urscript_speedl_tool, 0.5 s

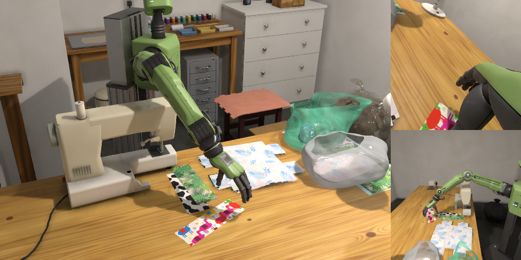R 115 793 1097, 6 100 5, 78 -2 -62, 96, tips 15 -12 123, 21 106 124, 4 107 125, -12 106 122. Camera 1649, -1 46 89, 100 1 0

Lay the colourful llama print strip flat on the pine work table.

speedl(in_tool([-0.003, 0.000, 0.049, 0.00, 0.00, 0.00]), a=5)
rq_move(0)
set_thumb([0.000, 0.000, 0.000])
set_index([0.000, 0.000, 0.000])
set_middle([0.000, 0.000, 0.000])
set_ring([0.000, 0.000, 0.000])
